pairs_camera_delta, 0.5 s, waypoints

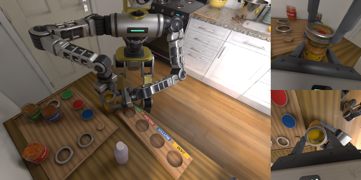R -145 28 692, -4 65 76, 61 -59 54, 73. L -142 69 742, -96 28 6, -18 -75 63, 69. Base. Camera 674, 4 -65 -76

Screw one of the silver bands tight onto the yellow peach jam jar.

R: position x=+0 y=+11 z=+15 grip=-8 | L: position x=+1 y=+0 z=+0 rotation rx=+0.3 ry=-0.5 rz=-0.1 grip=-10 | base forward=+0 left=+0 turn_left=+0.0
